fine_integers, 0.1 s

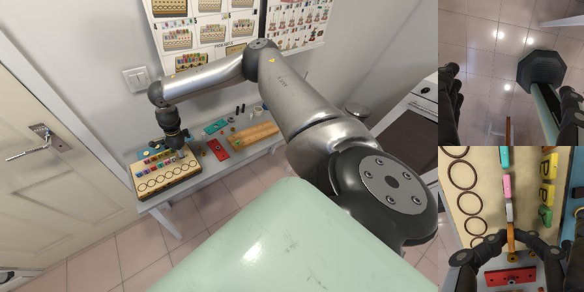R 559 -162 89, 6 -1 -100, 99 -12 6, 1, tips 0 -10 144, 23 87 141, 0 8 146, -23 77 145. L 368 365 260, 0 0 -100, 0 -100 0, 126, tips 0 76 145, 23 -74 147, 0 -74 147, -23 -74 147. Base. Head -37 51. Camera 116 -45 661, 50 -39 -77, -61 -80 0
55906,-16249,8881,23115,20539,655,102,0,-1047,14354,2303,8747,14096,0,825,14570,-2303,7749,14474,36832,36546,26046,31402,2,-33,12610,0,7574,14486,2303,-7409,14653,0,-7409,14652,-2303,-7409,14653,0,0,0,-6507,8828

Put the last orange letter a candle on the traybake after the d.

56320,-16350,8691,23136,20555,619,0,0,1328,12917,2303,8724,14111,0,-2876,11966,-2303,7758,14466,36833,36546,26048,31407,3,-14,12610,0,7574,14486,2303,-7410,14652,0,-7410,14652,-2303,-7410,14652,-11,1,0,-6504,8828
